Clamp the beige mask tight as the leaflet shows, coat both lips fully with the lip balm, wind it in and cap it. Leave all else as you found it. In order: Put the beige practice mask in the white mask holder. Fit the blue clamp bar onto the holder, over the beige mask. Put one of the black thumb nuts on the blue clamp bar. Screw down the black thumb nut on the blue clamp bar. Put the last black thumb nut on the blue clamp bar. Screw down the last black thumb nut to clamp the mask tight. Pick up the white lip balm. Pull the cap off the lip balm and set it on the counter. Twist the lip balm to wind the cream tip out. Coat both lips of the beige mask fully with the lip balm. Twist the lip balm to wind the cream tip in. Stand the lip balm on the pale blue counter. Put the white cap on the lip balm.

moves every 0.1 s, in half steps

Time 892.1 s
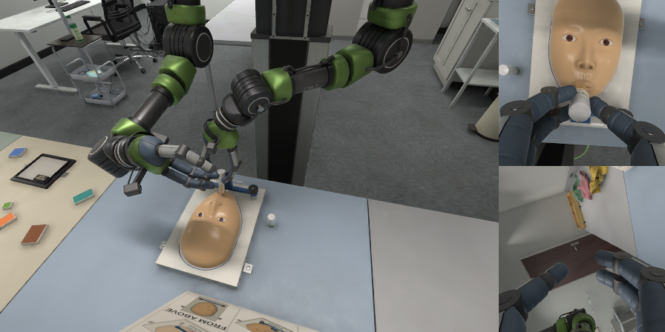C546 R481584325594520473487596526030t500476645i512523647m488523647e461560418 L479622357490595472404497526010t500514645i512486646m488488646e580561404

hold
L502504501
hold
hold
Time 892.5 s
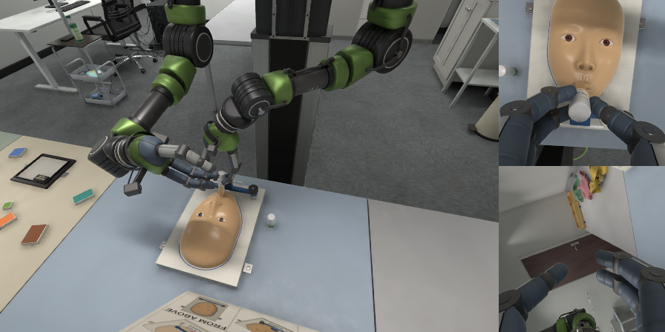C546 R481584325594520473487596526030t500476645i512523647m488523647e461560418 L479623357489595472404497526010t500514645i512486646m488488646e580561404

hold
L502502501
hold
hold
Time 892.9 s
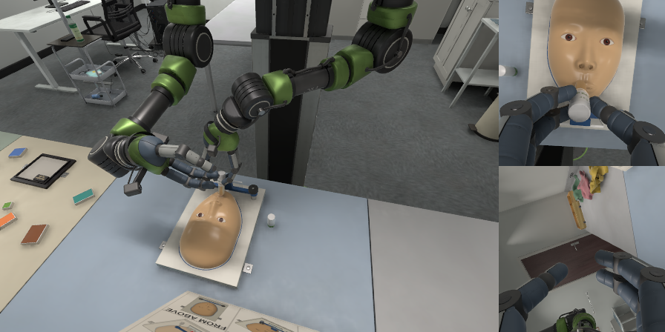C546 R481584325594520473487596526030t500476645i512523647m488523647e461560418 L479623357489595472404497526010t500514645i512486646m488488646e580561404

Lt500481491i500518492m500514494
Lt500479490i500520491m500515493
Lt500477488i500521490m500517492
hold
L492502503498502496500i500522490
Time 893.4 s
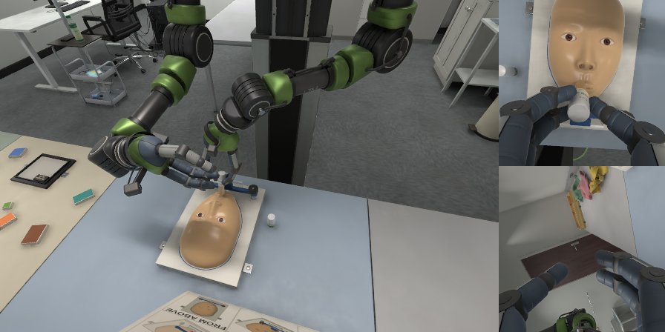C546 R481584325594520473487596526030t500476645i512523647m488523647e461560418 L479623357489595472404497526009t500513644i512486646m488488646e580561404

L475502507498502487500
L461502511495500482500
L458506514493500478500
L461510514493500478500
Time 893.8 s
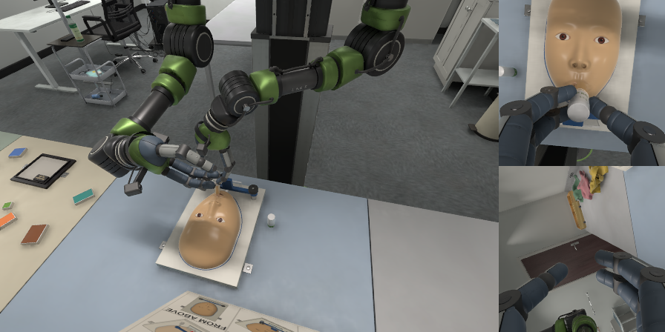C546 R481584325594520473487596526030t500476645i512523647m488523647e461560418 L474623358497595470404505527009t500513644i512486646m488488646e573561401

L467512513494500479500t500483493i500518492m500513495
L471514512496500483500t500484493i500517492
L477512511496500486500t500485494i500516493m500512496
L485510511496500489500m500512495
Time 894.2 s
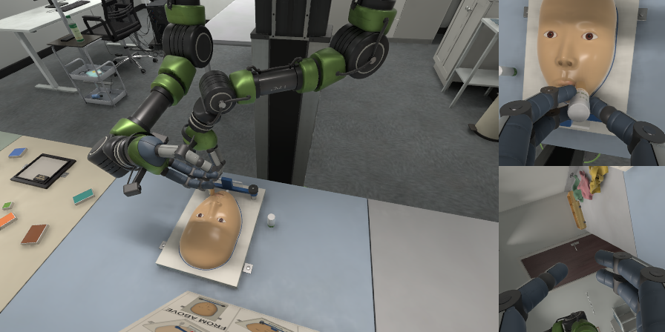C546 R481584325594520473487596526030t500476645i512523647m488523647e461560418 L469626360507594467405517527010t500514645i512486646m488488646e564560398

L498506511
L509502508500500500500
L520496504502500507500
L525490498504500511500
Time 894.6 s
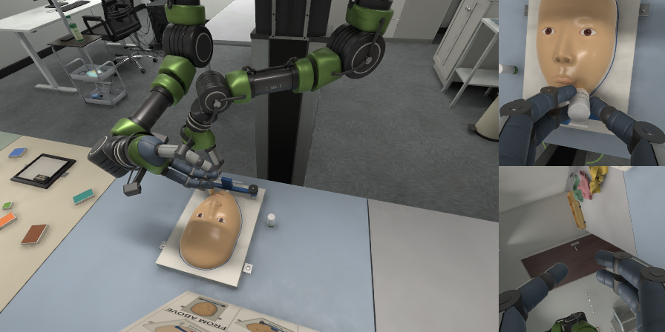C546 R481584325594520473487596526030t500476645i512523647m488523647e462560418 L469626361509594467405519526010t500514645i512486646m488488646e564560398

L530486497504500514500
L534486495504500517500
L538488493505500518500t500483492i500517492m500513494
L539490492506500521500t500484493i500516493m500512495
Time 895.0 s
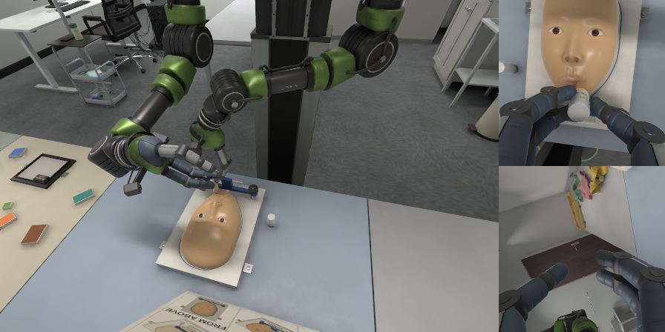C546 R481584325594520473487596526030t500476645i512523647m488523647e461560418 L474624360501595469404509527010t500514645i512486646m488488646e572561401

L540494490507500522500t500482492i500518492m500514494
L542498489507500522500t500479490i500520491m500516493
L542504489506500521500t500477489i500522490m500517492
L539508489506500521500
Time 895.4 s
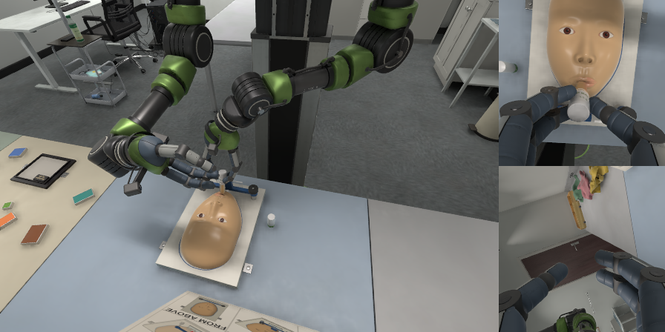C546 R481584325594520473487596526030t500476645i512523647m488523647e461560418 L480623359490596473404498527009t500514645i512486646m488488646e582561405

L536510489504500520500
L531514490504500517500
L528514490504500514500
L512510495t500480490i500520490m500515493
